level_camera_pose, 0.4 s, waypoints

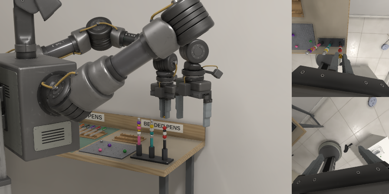R 140 362 1345, 0 100 0, 59 0 -81, 110. L 71 448 1721, 0 100 0, 76 0 -65, 12. Camera 640, 0 21 98, 100 1 0
R535591586500600500559500419110 L518612680500600500576500435012

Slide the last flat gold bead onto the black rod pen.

L518615680500600500576500435010
